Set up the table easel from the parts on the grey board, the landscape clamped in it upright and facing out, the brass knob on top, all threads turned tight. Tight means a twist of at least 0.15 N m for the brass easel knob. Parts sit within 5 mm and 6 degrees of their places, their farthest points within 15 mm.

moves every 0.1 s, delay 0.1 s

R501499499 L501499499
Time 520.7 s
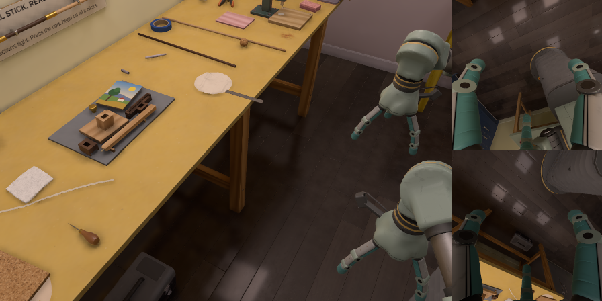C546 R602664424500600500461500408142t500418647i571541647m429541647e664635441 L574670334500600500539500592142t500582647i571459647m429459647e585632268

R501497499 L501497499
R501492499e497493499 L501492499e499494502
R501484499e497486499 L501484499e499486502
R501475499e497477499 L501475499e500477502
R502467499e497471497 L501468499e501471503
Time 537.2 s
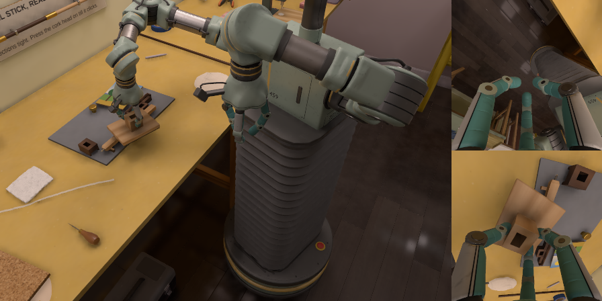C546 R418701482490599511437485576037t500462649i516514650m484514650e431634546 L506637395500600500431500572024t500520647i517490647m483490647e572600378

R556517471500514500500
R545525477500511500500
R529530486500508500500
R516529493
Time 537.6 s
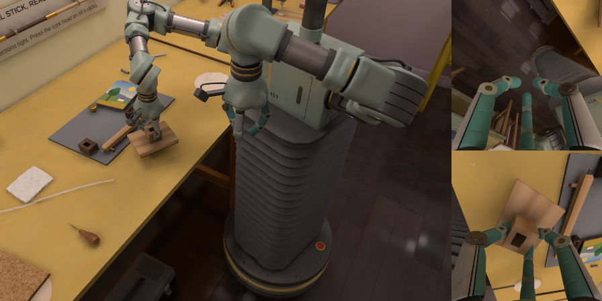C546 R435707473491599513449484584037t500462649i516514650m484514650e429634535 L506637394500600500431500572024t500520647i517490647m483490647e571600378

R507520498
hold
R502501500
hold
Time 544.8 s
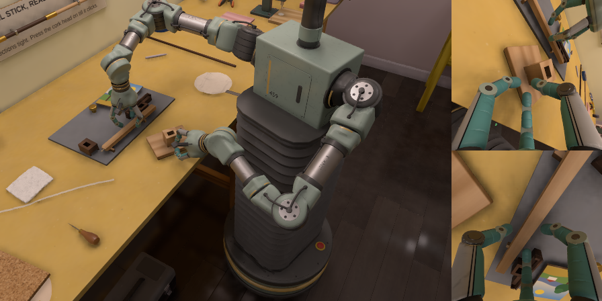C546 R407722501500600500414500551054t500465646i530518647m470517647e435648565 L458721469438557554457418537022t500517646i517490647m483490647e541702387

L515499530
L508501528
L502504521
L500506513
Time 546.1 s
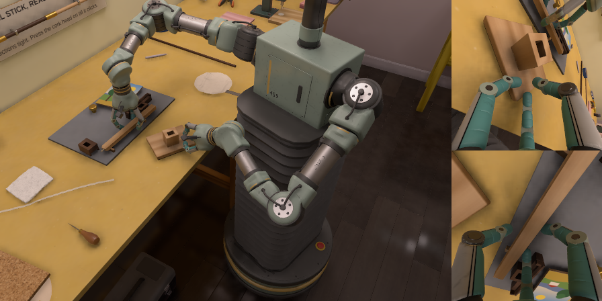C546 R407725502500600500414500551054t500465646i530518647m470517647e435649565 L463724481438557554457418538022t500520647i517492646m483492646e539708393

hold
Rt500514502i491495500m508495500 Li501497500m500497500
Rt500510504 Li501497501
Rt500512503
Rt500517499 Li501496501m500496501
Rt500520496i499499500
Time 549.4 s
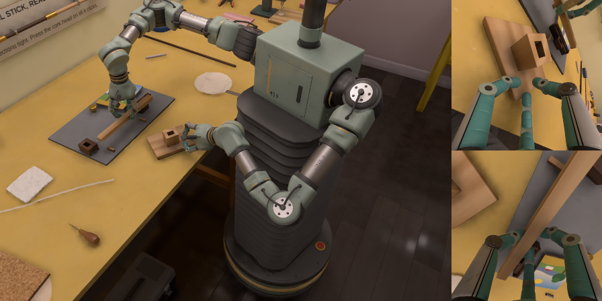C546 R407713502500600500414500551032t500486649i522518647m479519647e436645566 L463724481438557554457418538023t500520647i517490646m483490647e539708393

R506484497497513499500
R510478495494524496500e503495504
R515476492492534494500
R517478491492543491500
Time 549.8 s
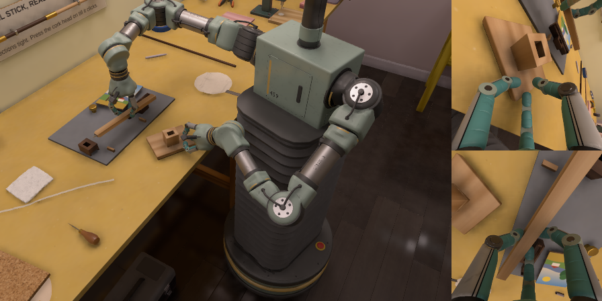C546 R409709501502600496423504564032t500486649i522518647m479519647e436645567 L463724481438557554457418538023t500520647i517490646m483490647e539708393

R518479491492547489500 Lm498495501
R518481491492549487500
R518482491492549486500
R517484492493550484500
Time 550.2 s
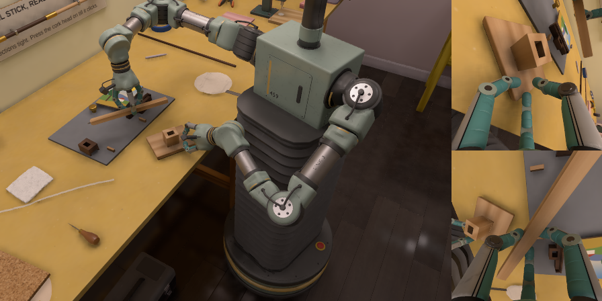C546 R414703497509598485463517591032t500486649i522518647m479519647e438645570 L463724481438557554457418538023t500520647i517490646m483490647e539708393

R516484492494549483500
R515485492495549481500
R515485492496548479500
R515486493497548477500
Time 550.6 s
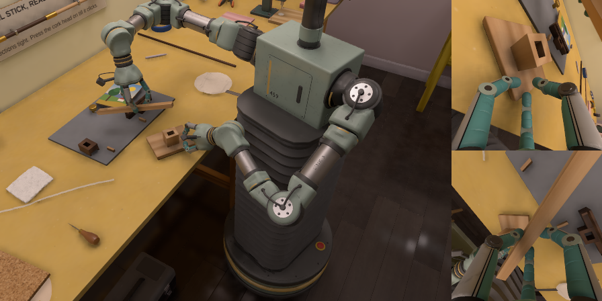C546 R419699494515595472518525595032t500486649i522518647m479519647e440648574 L463724481438557554457418538023t500520647i517490646m483490647e539708393

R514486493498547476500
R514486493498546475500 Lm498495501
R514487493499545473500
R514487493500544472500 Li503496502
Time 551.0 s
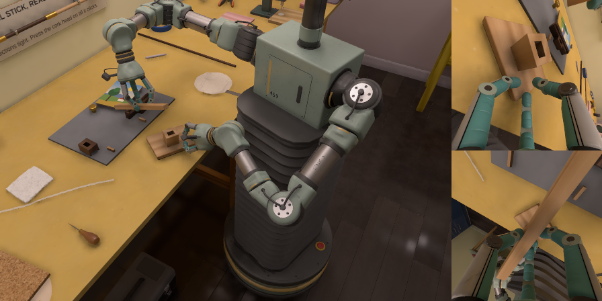C546 R423695492522589460566516573032t500486649i522518647m479519647e442650577 L463724481438557554457418538024t500520647i517490646m483490646e539708393

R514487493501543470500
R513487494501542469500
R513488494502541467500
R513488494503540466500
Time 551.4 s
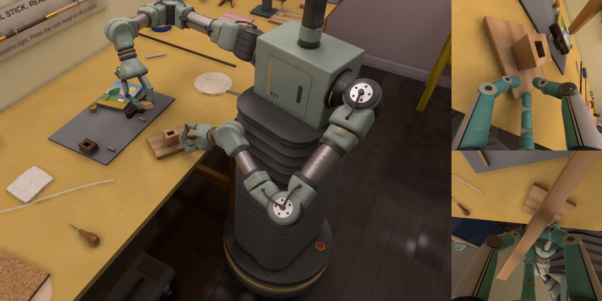C546 R427691490528581449593490535032t500486649i522518647m479519647e444652580 L463724481438557554457418538024t500520647i517490647m483490646e539708393

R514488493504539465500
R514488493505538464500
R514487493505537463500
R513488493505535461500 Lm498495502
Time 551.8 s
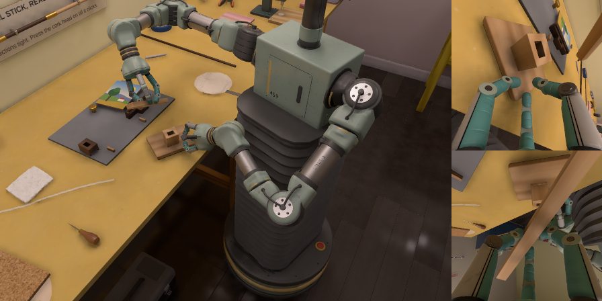C546 R431688487533572439589455495032t500486650i522518647m479519647e446654583 L463724481438557554457418538024t500520647i517490647m483490646e539708393

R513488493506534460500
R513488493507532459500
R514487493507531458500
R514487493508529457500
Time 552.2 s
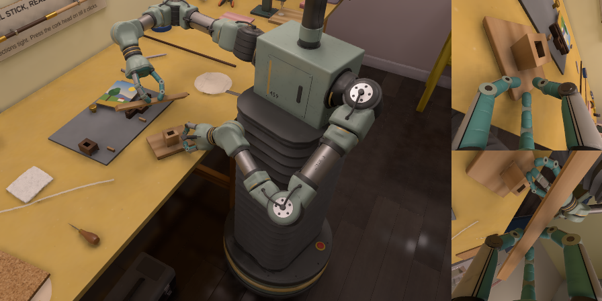C546 R435684485538561431555425464032t500486650i522518647m479519647e448655586 L463724481438557554457418538024t500520647i517490647m483490647e539708393

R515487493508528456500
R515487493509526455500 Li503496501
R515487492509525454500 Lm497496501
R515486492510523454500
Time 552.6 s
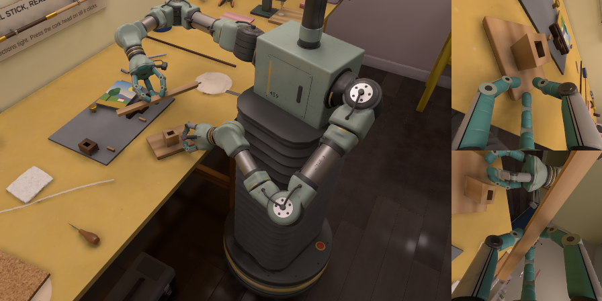C546 R439680482542549423503415448032t500486650i522518647m479519647e450656588 L463724481438557554457418538024t500520647i517490647m483490647e539708393

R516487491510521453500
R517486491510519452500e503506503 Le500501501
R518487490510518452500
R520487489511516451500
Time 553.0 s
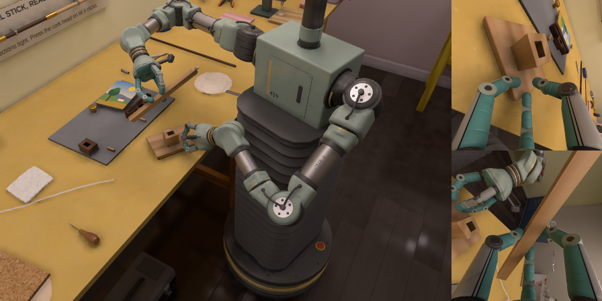C546 R444676479545536418452432444032t500486650i522518647m479519647e452657589 L463724481438557554457418538024t500520647i517490646m483490646e539708393

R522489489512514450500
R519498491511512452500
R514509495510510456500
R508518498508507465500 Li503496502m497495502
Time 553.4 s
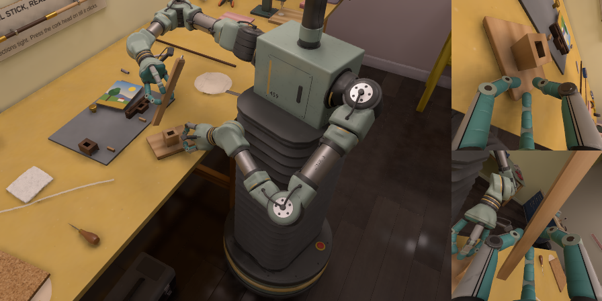C546 R450674476547521414418474448032t500486650i522518647m479519647e452659590 L463724481438557554457418538024t500520647i517490646m483490646e539708393

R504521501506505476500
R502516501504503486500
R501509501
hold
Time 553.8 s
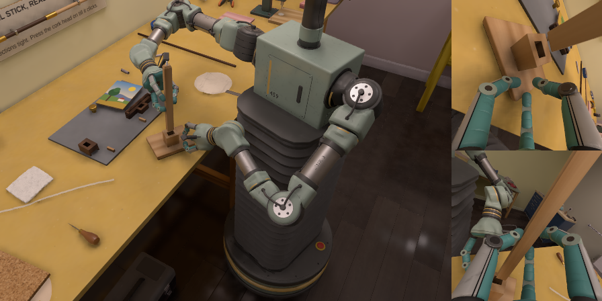C546 R451679476547514413412500452032t500486650i522518647m479519647e453659590 L463724481438557554457418538024t500520647i517490647m483490647e539708393

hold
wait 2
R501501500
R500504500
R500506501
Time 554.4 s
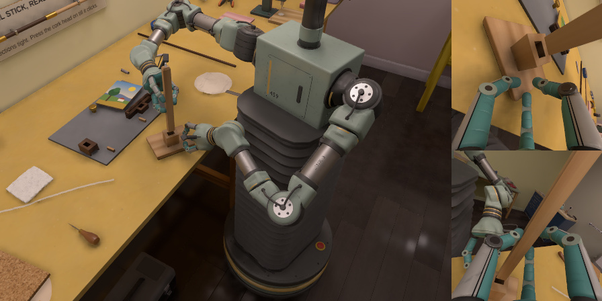C546 R451680476547514413412501453032t500486650i522518647m479519647e453659590 L463724481438557554457418538024t500520647i517490647m483490647e539708393

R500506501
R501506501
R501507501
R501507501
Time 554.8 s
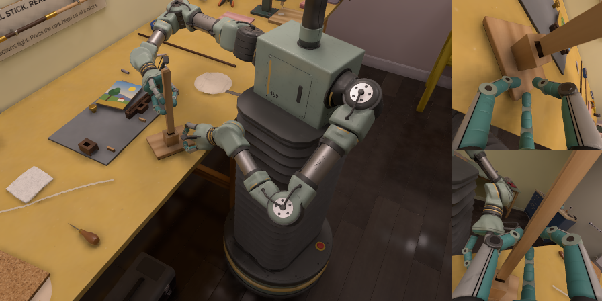C546 R450682477547514413412501453032t500486650i522518647m479519647e453659590 L463724481438557554457418538024t500520647i517490647m483490647e539708393

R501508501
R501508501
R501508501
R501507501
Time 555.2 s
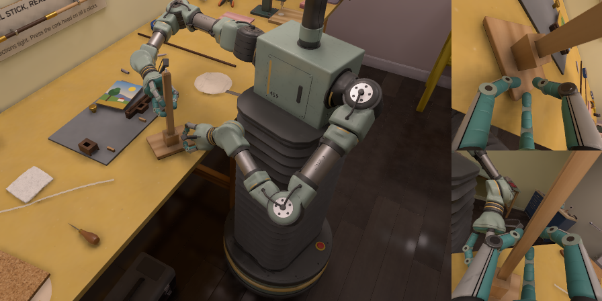C546 R450685477547514413412501453032t500486650i522518647m479519647e452659590 L463724481438557554457418538024t500520647i517490647m483490647e539708393

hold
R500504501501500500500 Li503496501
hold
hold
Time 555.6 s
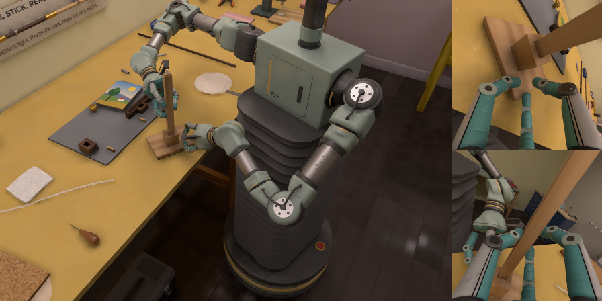C546 R450686477547514413412501452032t500485650i523517647m480519647e452659589 L463724481438557554457418538024t500520647i517490647m483490647e539708393

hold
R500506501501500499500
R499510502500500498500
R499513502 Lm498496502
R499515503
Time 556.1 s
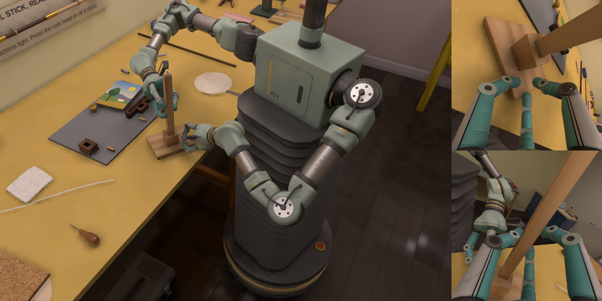C546 R450687477548513413412503452031t500485650i523517647m480519647e452659589 L463724481438557554457418538024t500520647i518490647m483490647e539708393

R499515503
R499515503
R499512502
Li502496501m497495501
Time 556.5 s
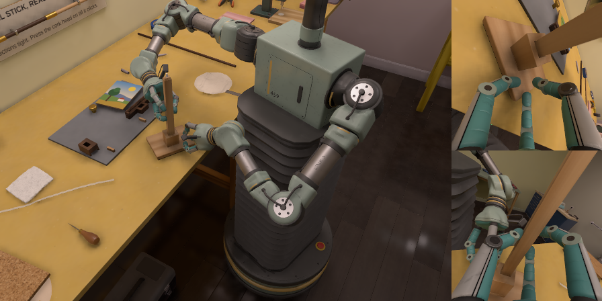C546 R450691478548512413412503452031t500485650i523517647m480519647e451659588 L463724481438557554457418538024t500520647i518490647m483490647e539708393

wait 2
Li502496501
hold
R501504501 Li501496502
R501507501
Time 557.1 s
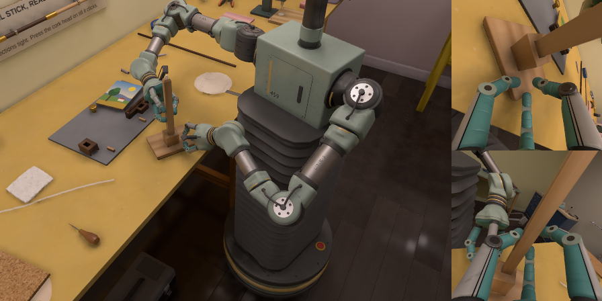C546 R449692478548512413412503452031t500485650i523517647m480519647e451659588 L463724481438557554457418538024t500520647i518490646m483490647e539708393

R500511501502501500500
R500514502
R499516502 Li502496501
R499516503501500500500
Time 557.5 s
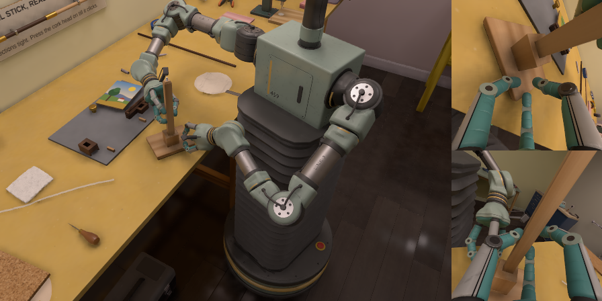C546 R449694478548513413412504453031t500485650i524517647m480519647e450659588 L463724481438557554457418538024t500520647i517490647m482490647e539708393

R499516502
R500513502
hold
hold
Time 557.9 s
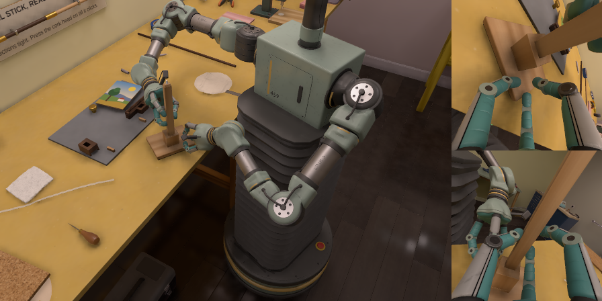C546 R449697478548512413412504452031t500485650i524517647m481519646e449660586 L463724481438557554457418538024t500520647i517490647m482490647e539708393

Li501496500m498496501
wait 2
R501502501
R501498500
R501497500 Li501497501
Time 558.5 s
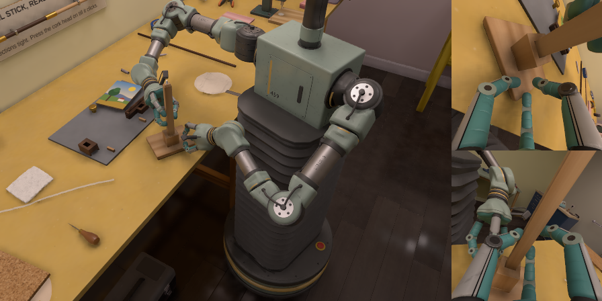C546 R449697478548512413412504452032t500485650i525517647m481519646e449660586 L463724481438557554457418538024t500520647i518490646m482490646e539708394

hold
Lm499496501
hold
hold
Rt500488498i513508500m487507500
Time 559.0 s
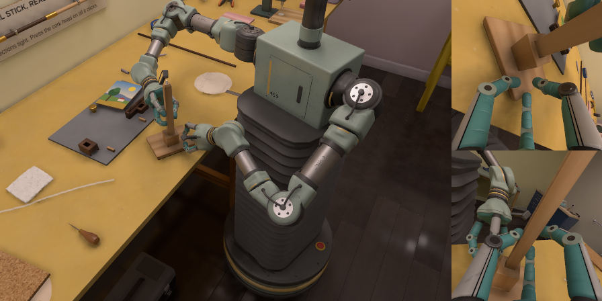C546 R449696478548513413412505452031t500485650i524517647m481519647e450660587 L463724481438557554457418538024t500520647i518490646m482490646e539708393

Rt500489497m488507500 Lm499496502
Rt500490497i514508500m488507499
Rt500486498i512506499m487507499 Li501497502
Rt500486500i504501500m491501500
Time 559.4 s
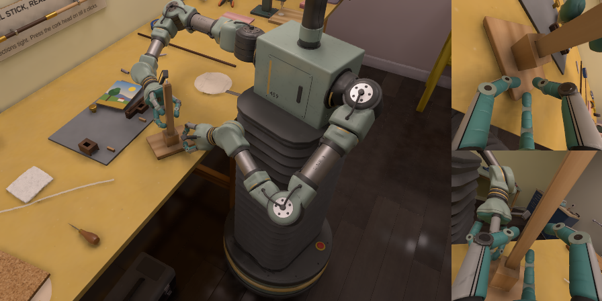C546 R449696478548513413412504453054t500476647i535523647m471524646e450660587 L463724481438557554457418538024t500520647i518490646m483490647e539708393

Rt500491501i500498500m495498501
Rt500498501m499495501 Lm499495501
Rt500502500i498497500 Li501497501
hold
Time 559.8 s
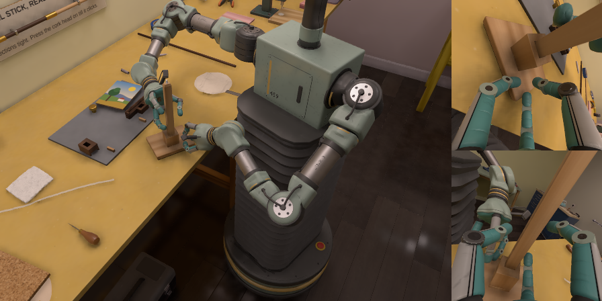C546 R449696478548513413412504452068t500464647i538523647m462524647e450660587 L463724481438557554457418538024t500520647i517490647m483490647e539708393

Rm500499500 Lm499495500
Li500497500
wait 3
R496497510t500502500i492496500m507495500
R491496519500500502500t500503499i495497499m504497499
R487495526498498509500t500514496i482490495m518489495
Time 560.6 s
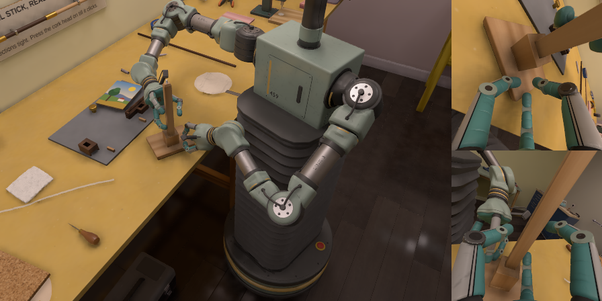C546 R449696479548513413412504452063t500466647i536521647m464522647e450660587 L463724481438557554457418538024t500520647i517490647m482490646e539708393

R486494527496496519500t500526490i470482486m531481486
R486496526493492531500t500530486i464479479m536479479 Lm500496501
R485497524491489541500t500488504i508504504m493504504 Li501496500
R484500522490486546500
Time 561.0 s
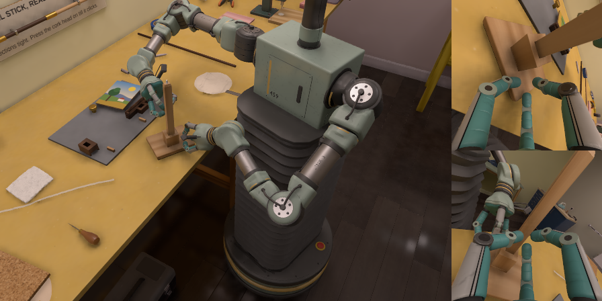C546 R444695487548518414414489450002t500491638i508504636m492504636e454660591 L463724481438557554457418538024t500520647i517490647m482490646e539708393

R484501519489484549500
R484502517489482549500t500492502
R485503515489480548500t500499500i503502501 Li500497501
R485504514489477547500
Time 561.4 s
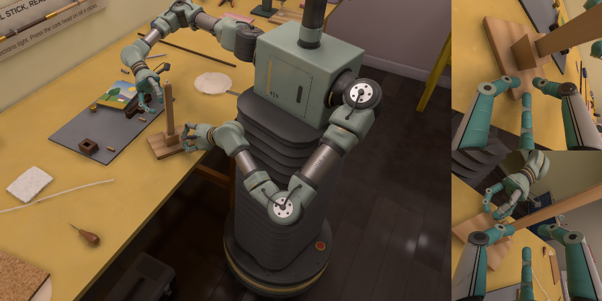C546 R439696493549533419440445442046t500469647i527515646m474515646e455660593 L463724481438557554457418538024t500520647i518490646m483490646e539708393

R486504513489475547500t500499499
R486504512489473546500t500499500 Lm500496502
R487504511489472545500
R487504510489470543500
